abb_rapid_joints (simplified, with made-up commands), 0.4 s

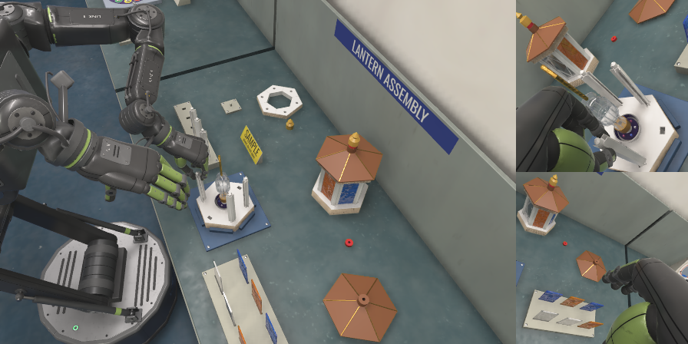R joints 1 127 22 122 107 -59 46, 400 -286 1200, 0 0 -100, 100 0 0, 96, tips 15 -12 123, 21 106 124, 4 106 125, -13 107 122, -28 104 102. L joints 80 16 -99 110 36 -80 92, 448 -40 911, 5 -2 -100, -98 18 -6, 0, tips 14 -37 124, 16 -59 125, 6 -45 63, -10 -43 56, -22 -42 51. Torso joints 443. Base. Camera 547 -664 1731, 6 60 -80, 100 -10 0
T_ROB_R: MoveAbsJ [1.1,126.5,22.2,122.3,106.9,-59.4,46.0], v10, fine, tool0;
T_ROB_R: g_MoveTo 96.0;
T_ROB_R: Set_thumb [14.9,-12.0,123.1];
T_ROB_R: Set_index [21.1,105.6,124.2];
T_ROB_R: Set_middle [3.9,106.3,125.3];
T_ROB_R: Set_ring [-12.6,106.7,121.6];
T_ROB_R: Set_little [-28.2,104.4,102.2];
T_ROB_L: MoveAbsJ [80.2,16.1,-99.4,110.1,36.2,-80.5,92.1], v10, fine, tool0;
T_ROB_L: g_MoveTo 0.0;
T_ROB_L: Set_thumb [14.5,-37.5,123.8];
T_ROB_L: Set_index [15.7,-59.4,125.3];
T_ROB_L: Set_middle [6.4,-44.9,62.7];
T_ROB_L: Set_ring [-9.8,-43.1,55.7];
T_ROB_L: Set_little [-22.0,-42.1,51.2];
Set_torso [443.4];
Set_base [0.0,0.0,0.0];

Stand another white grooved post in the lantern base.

T_ROB_R: MoveAbsJ [1.3,126.5,22.1,122.6,106.7,-59.4,46.3], v10, fine, tool0;
T_ROB_L: MoveAbsJ [83.3,18.2,-97.8,112.6,40.0,-80.2,89.5], v80, fine, tool0;
T_ROB_L: g_MoveTo 15.5;
T_ROB_L: Set_thumb [14.5,-26.4,124.2];
T_ROB_L: Set_index [14.6,-69.1,125.2];
T_ROB_L: Set_middle [6.4,-44.9,68.1];
T_ROB_L: Set_ring [-9.8,-41.8,61.2];
T_ROB_L: Set_little [-22.1,-40.8,54.4];
Set_torso [444.8];
Set_base [-0.1,0.1,0.0];
